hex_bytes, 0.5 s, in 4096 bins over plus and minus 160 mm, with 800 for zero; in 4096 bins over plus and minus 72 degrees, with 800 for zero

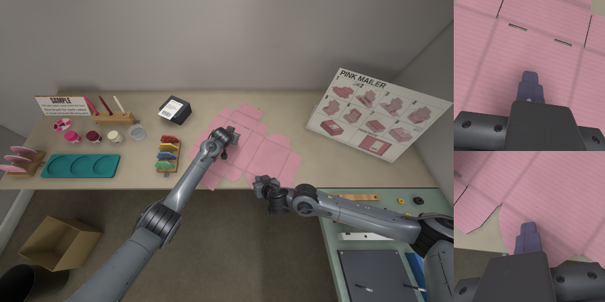R 139 733 249, -16 78 60, 97 1 24, 0. L 30 733 484, 24 78 58, 92 1 -38, 0. Base. Head 0 62. Camera 754, 0 88 47, 100 0 0

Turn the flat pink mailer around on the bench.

774AC078D77D8018AFFFF6608A16C57EB7FA812FF3800800800800800
